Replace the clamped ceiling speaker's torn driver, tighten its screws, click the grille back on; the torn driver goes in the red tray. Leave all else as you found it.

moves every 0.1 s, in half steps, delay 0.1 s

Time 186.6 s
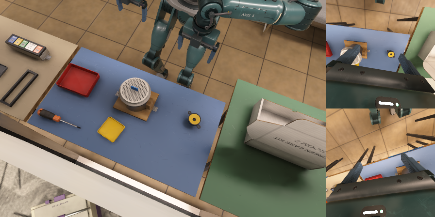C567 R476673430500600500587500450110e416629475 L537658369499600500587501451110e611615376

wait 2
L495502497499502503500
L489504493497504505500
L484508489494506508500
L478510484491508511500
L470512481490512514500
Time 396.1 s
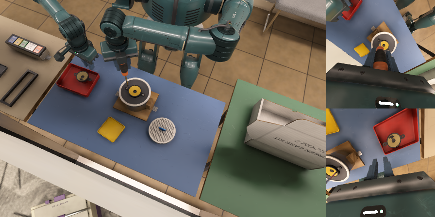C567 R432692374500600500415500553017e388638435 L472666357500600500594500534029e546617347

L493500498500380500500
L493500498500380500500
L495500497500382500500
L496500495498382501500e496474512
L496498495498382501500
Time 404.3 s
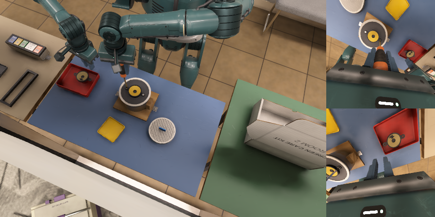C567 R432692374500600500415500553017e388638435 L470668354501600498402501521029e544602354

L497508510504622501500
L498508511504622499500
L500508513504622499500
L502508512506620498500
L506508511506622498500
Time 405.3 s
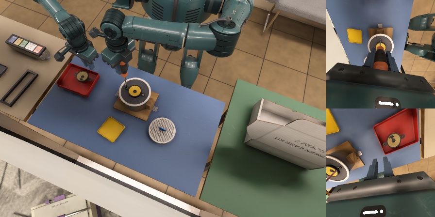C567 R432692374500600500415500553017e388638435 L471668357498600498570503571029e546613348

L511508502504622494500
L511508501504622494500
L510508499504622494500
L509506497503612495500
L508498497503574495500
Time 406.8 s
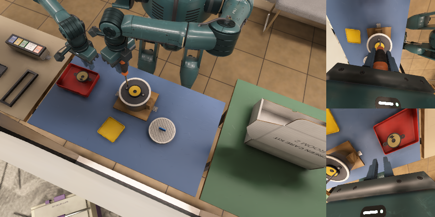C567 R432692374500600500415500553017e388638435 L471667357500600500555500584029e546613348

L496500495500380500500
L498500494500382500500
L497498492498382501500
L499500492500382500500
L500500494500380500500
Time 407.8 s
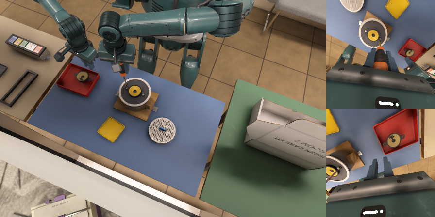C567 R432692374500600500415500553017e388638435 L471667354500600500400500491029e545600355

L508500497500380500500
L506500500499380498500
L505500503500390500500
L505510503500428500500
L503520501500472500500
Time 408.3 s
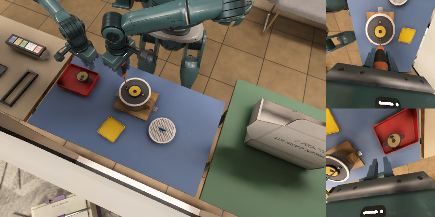C567 R432692374500600500415500553017e388638435 L472667354500600500447500415029e545594359

L500518500
hold
hold
L497514499502550499500
L496514499500598500500
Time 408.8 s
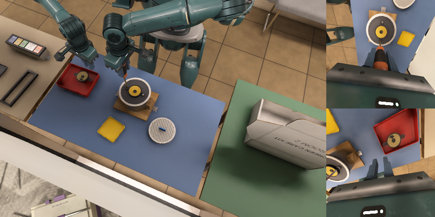C567 R432692374500600500415500553017e388638435 L472668354500600500449500414029e544594360

L494514500502620499500
L492514501502622499500
L493514504502624499500
L494514506502626499500
L494514508504626501500
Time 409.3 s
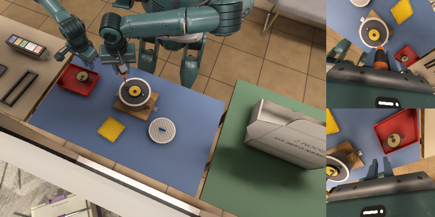C567 R432692374500600500415500553017e388638435 L471668354500600498400500501029e544601355

L496514508504624499500
L498514511504624499500
L499514511506624498500
L502514512506624498500e502528487
L504514511506626498500
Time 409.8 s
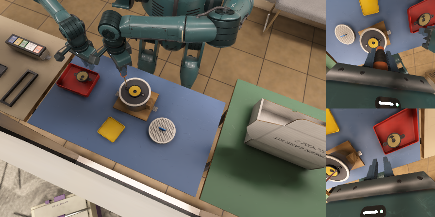C567 R432692374500600500415500553017e388638435 L470668355500600497455502589029e544608351

L506514511506626498500
L506512511507624496500
L508512510507624496500
L510512509505624496500
L513512506505626496500
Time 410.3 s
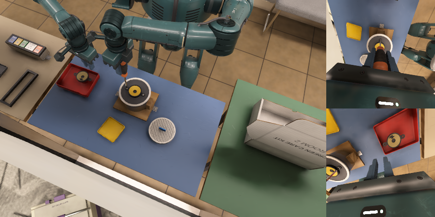C567 R432692374500600500415500553017e388638435 L471668356498600498558503581029e546613348

L512512504504626494500
L511512502504626494500
L511514501504626492500
L510514499502628493500
L509514497502624493500
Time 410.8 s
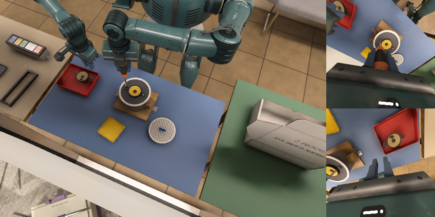C567 R432692374500600500415500553017e388638435 L472668357497600499599502487029e547618346

L509514497503596495500
L508514497503568495500
L506514498501552496500
L504514499500550494500
L504514499500550494500
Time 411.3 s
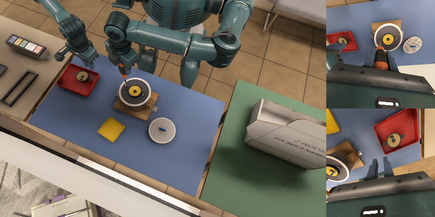C567 R432692374500600500415500553017e388638435 L473668356498600500572502430029e548621345

L504514499501550496500
L506514498501550496500
L500500500500496500500
hold
hold
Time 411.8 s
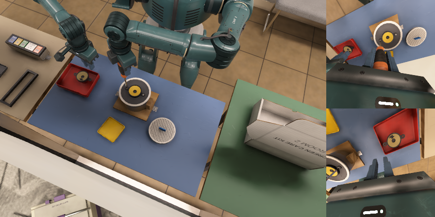C567 R432692374500600500415500553017e388638435 L473668356498600500559501419029e548622345

hold
hold
R503484501504512494531 L500484500503498501500
R503464503511526488500 L498470501506492504500
R505444503517540482500 L496478508517472520500
R508434504522548478500 L496498514529452537500
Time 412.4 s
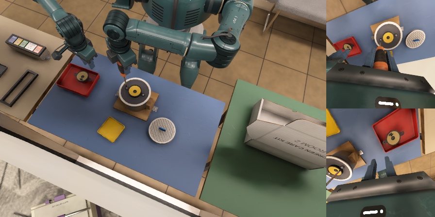C567 R432688374504600503420502560029e388638434 L473665356497600502561503421029e548621345

R514428497523552473500 L495512516538436550500
R523430492522554471500 L493514517538430557500
R537438483519554470500 L492514515534432556500
R552448474515554470500 L494512513526438552500
R567454461513554468500 L497508510518454540500
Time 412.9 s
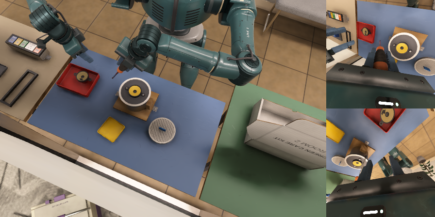C567 R437670373532594513457502590048e388637431 L471667359450585515580552469029e571636337

R577462453510552467500 L498504507512470528500
R581476452506550468500 L497502503504486513500
R580492456504546469500
R564510472503534478500 L500500500500500500500
R544522485500520487500
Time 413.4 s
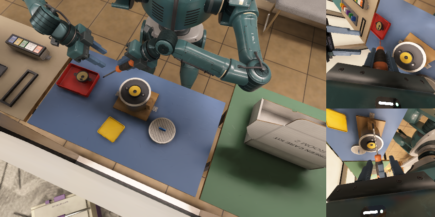C567 R457662362560580499501500600048e388637426 L471668361430571507571571493029e580643337

R520518495498508494500
R506508500499502498500
hold
R500500500
R500502500
R508510499
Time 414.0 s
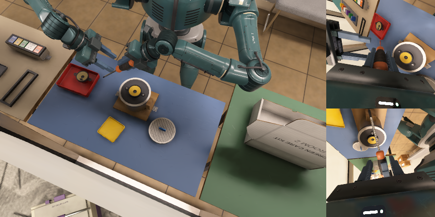C567 R462665360565576494511499599048e388638426 L471668361430571507571570493029e580643337

R516520499
R525528498
R527532497e499500485
R523526499
R516518499
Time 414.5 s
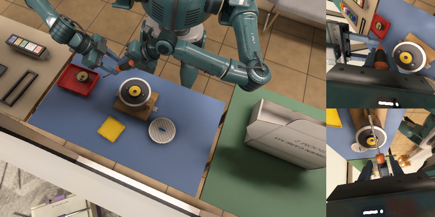C567 R467670359565576494510499599048e388639423 L471668361430571507571570493029e580643337

R509512501
hold
R500500500
R500500500500500500460
R500500500500500500460
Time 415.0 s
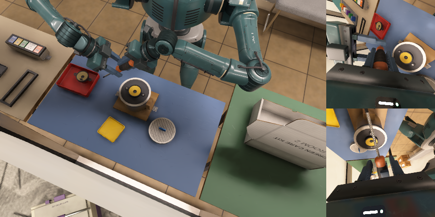C567 R469673359565576494510500599048e388639422 L471668361430571507571570493029e580643337

R500500500500500500460
R500500500500500500464
hold
hold
hold
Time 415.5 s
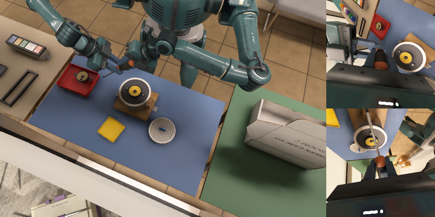C567 R469673359565576494510500599026e388639422 L471668361430571507571570493029e580643337

hold
L500500500500500500517
hold
hold
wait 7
L508492499
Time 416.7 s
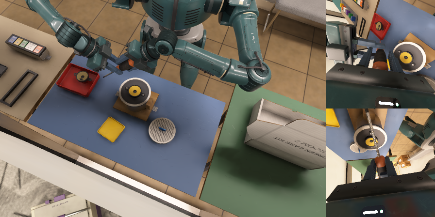C567 R469673359565576494510500599026e388639422 L471668361430571507571570493046e580643337

L522476497
L542456494
L563438492500498500500
L571446480503488495500
L569480460509472482500
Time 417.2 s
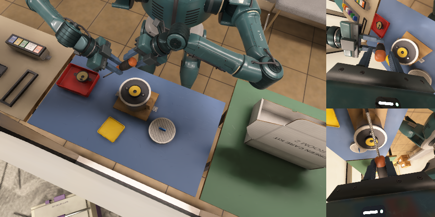C567 R469673359565576494510500599026e388639422 L481658359430571506571570494046e588639337

R492498503499494504500 L559524438515454470500
R480494509498482511500 L551560419518438460500
R460490520493464522500 L546580413519430456500
R439486531488444534500 L546584413520426453500
R421482535485430543500 L547586414520428453480
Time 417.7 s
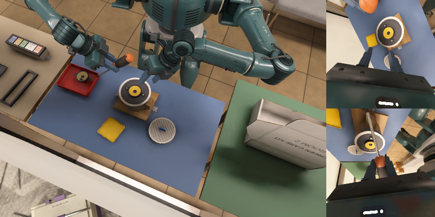C567 R463672362556583502492503600026e389638421 L495669341456589490580544541046e594633338

R408482535484420548500 L546590417519430456500e460498494
R403492520481414544500 L542596425519438462500
R401506495479408537500 L538602432518448471500
R402522468479404526500e502498493 L531610443514460480500
R404540442479404518500e501502496 L526612451513472487500
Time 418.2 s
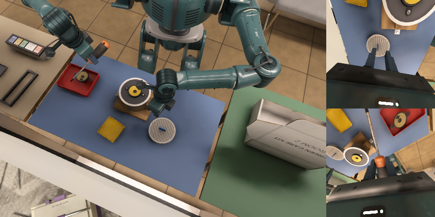C567 R440670366516598512425504566026e389636419 L506694321494600494553509585026e584636337

R405550426479402511500 L519596464510480492500
R405554420480402509500 L513570475507486496500
R410554421483402506500 L506538485
R410554423488402502500 L503516495500498500500
R410554423492402501500
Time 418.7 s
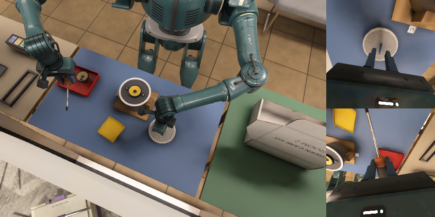C567 R416683347501600502401502484026e389638416 L510713314500600500540500591026e580647337

R410554423496402501500
R416558427498406501500
R425566435498414501500
R444576452498432501500e518518458
R467582471498456501500e514522472
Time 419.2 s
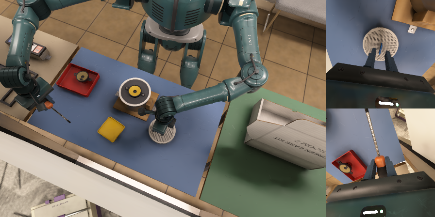C567 R395698329501600501444501417026e393643405 L510713314500600500540500592026e580647337

R485588486498472501500e510526486
R494592496498482501500e508530487
R499582498498488501500
R500564500500494500500
R501540502500496500500
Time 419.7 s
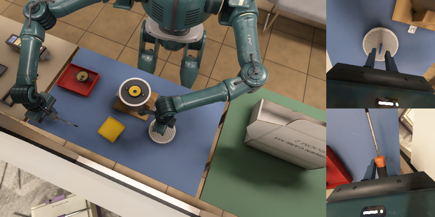C567 R392720326500600500462500407026e396650400 L510713314500600500540500592026e580647337

hold
R500502500
hold
hold
R500508500
R500516500
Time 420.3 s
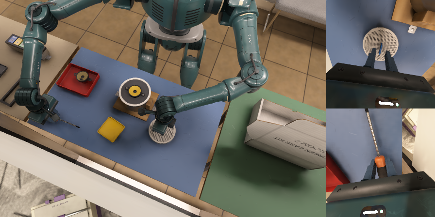C567 R392724326500600500463500407026e397652399 L510713314500600500540500591026e580647337

R500518500
R500514500
R500510500
R500510500
hold
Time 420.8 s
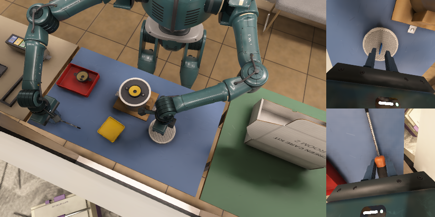C567 R392727326500600500463500407026e397653399 L510713314500600500540500591026e580647337

hold
R500506500500500500520 L497518497
R500502500 L497534497
R500498500 L498542501
R500492500 L500538500500500500474
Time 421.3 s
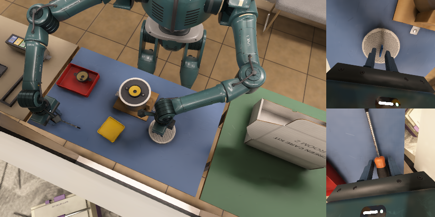C567 R392728326501600500463500407045e397653399 L510717314500600500540500592026e580648337

R500476500 L500524500
R500454500
R501424502 L500500500
R504406511500500500534
R511404532
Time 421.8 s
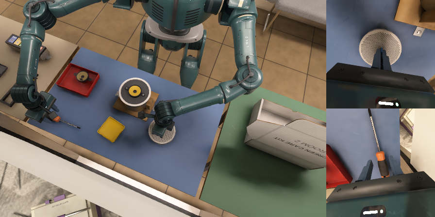C567 R392715327500600500463500407046e396650401 L510722314500600500540500591003e579651338

R520414554
R528432577
R535448590
R537458597502500499500
R537460597
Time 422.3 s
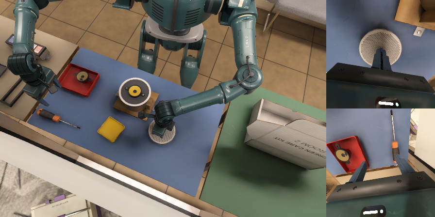C567 R398697344500600499463499407080e389642417 L510722314500600500540500591003e579651338

R536460600
R538460599
R538460599
R537460597
R536460595
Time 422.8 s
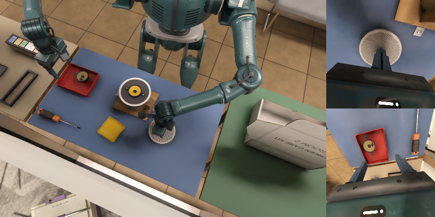C567 R408686370500600499463499407080e388637440 L510722314500600500540500591003e579651338

R535462592e517496581
R529470573
R519480549
R511492526
R503498509
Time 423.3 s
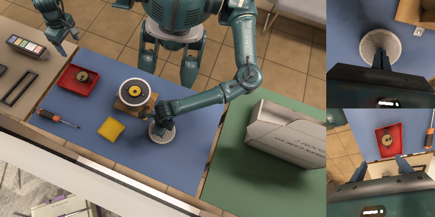C567 R414678389500600499463499407080e392636459 L510722314500600500540500592003e579651338

R500500500
hold
L500496500
L500482500
L500460500
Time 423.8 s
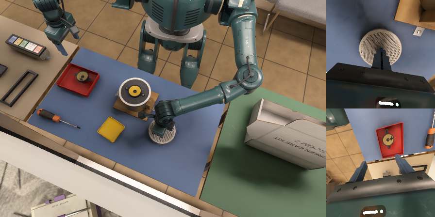C567 R415678389500600500463500407080e392636460 L510720314500600500540500592003e579650338

L499428498
L499404498
L500388500
L496388506
L480406523
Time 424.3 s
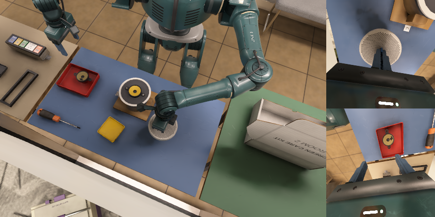C567 R415678389500600500463500407080e392636460 L510699314500600500540500591003e581641337

L461434547
L441468570
L430490585
L426504593
L426504593
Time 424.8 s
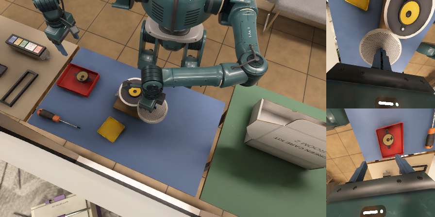C567 R415678389500600500463500407080e392636460 L497687330500600500540500591003e573634337

L428504588
L436504579
L451504561
L469502540
L486502520
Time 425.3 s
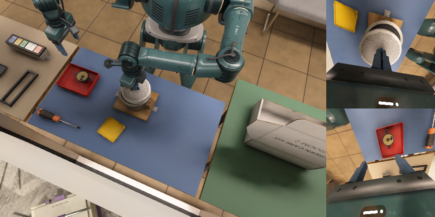C567 R415678389500600500463500407080e392636460 L481689349500600500540500591003e556634340

L496500506
hold
hold
L500514500
L500528500
L500534500
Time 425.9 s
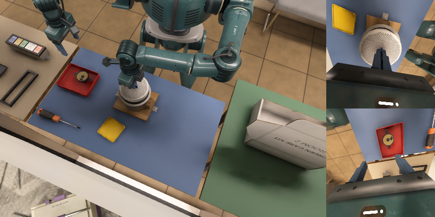C567 R415678389500600500463500407080e392636460 L480691351500600500540500591003e554635341

L499528503
L501522502
L500520500
L500518500
L500520500
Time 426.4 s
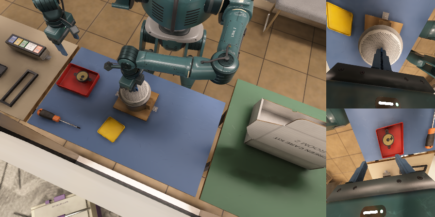C567 R415678389500600500463500407080e392636460 L480697351500600500540500591003e554638341

L500528500
L500532500
L500532500
hold
L500522500
L500512500
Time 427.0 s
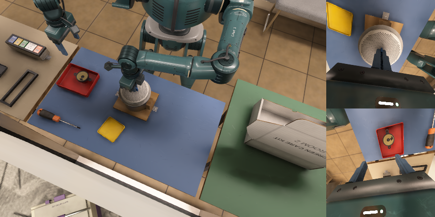C567 R415678389500600500463500407080e392636460 L480697351500600500540501591003e554639341

L500504500
L500496500
L499494498
hold
hold
L499496498500500500523
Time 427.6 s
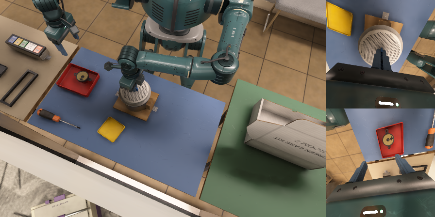C567 R415678389500600500463500407080e392636460 L480697351500600500540500591003e554638341

L499500498
hold
L500498500
L501480502
L503460501500500500540
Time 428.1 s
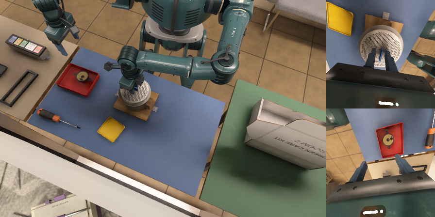C567 R415678389500600500463500407080e392636460 L480697351500600500540500591026e554638341

L517438501500500500540
L537426498500500500540
L566436497500500500536
L590458497
L604472496
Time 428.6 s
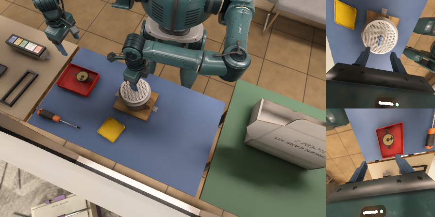C567 R415678389500600500463500407080e392636460 L487682351500600500541501591062e561631339

L607474498
L605476498
L605476498
L604476496
L598478496e600492521
